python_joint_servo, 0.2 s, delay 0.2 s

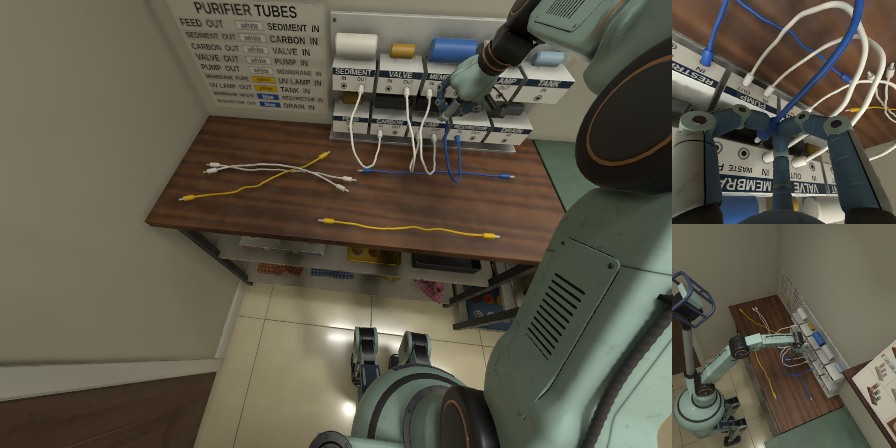R joints 7 23 70 19 63 -110, 614 -2 189, 28 24 -93, -15 97 20, 7, tips 0 -25 131, 4 0 132, -6 -1 132. Torso joints 173. Base. Head 6 60. Camera 45 216 565, 49 5 -87, 10 -100 0
arm.servo_j([0.117, 0.404, 1.214, 0.332, 1.094, -1.924])
arm.gripper.move(0.007)
arm.move_thumb(0.000, -0.025, 0.131)
arm.move_index(0.004, 0.000, 0.132)
arm.move_middle(-0.006, -0.001, 0.132)
torso.move(0.173)
base.move(0.000, 0.000, 0.000)
head.move(0.098, 1.052)

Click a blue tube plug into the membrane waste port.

arm.servo_j([0.117, 0.477, 1.106, 0.345, 1.104, -1.923])
arm.gripper.move(0.018)
arm.move_thumb(0.000, -0.016, 0.126)
arm.move_index(-0.015, -0.009, 0.113)
arm.move_middle(0.014, -0.008, 0.114)
head.move(0.098, 1.050)
